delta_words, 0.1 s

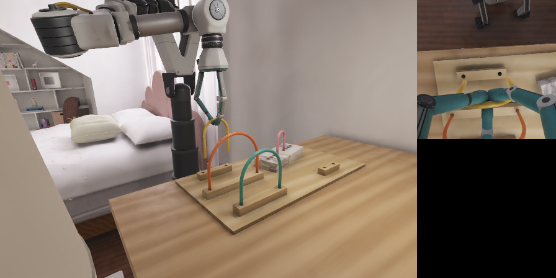R 14 135 654, 0 100 0, 100 0 -2, 0, tips 0 -4 200, 6 4 199, -5 4 200. Camera 1135, -1 28 96, 100 4 0

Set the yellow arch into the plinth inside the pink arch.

R right 27 up 13 away 21 ccw 2 open 1t500506498i495497498m506495497
